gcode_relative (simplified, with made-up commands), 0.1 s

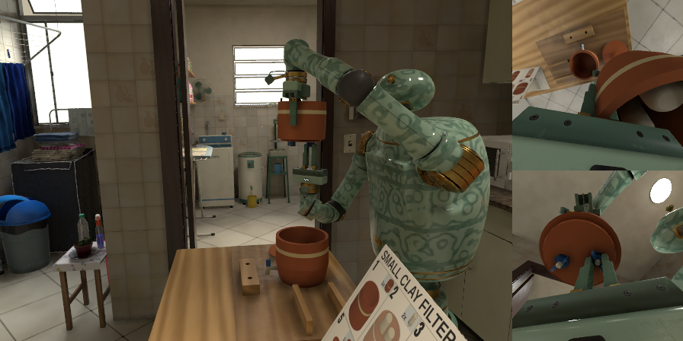R 357 -105 399, -2 -3 100, -78 62 0, 17. L 421 -57 489, 4 6 -100, -48 -87 -7, 10. Base. Camera 635 1065 540, -8 -98 -18, -100 8 -2

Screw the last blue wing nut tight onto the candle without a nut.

T1 G91 G1 X-0.3 Y0.0 Z0.1 A-0.3 B-0.4 C11.9 S0.0
T2 G91 G1 X0.0 Y0.0 Z0.0 A0.0 B0.0 C0.0 S0.0
